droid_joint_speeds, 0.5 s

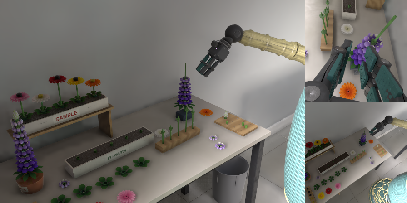R joints 86 41 110 104 107 65 -21, 744 18 265, 9 71 -70, 99 -12 0, 26. Torso joints 495. Camera -431 1015 863, 77 -46 -45, -52 -85 -2

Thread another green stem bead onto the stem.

[-0.27, 0.20, 0.09, 0.21, 0.32, 0.23, -0.72, 0.77, 0.000]
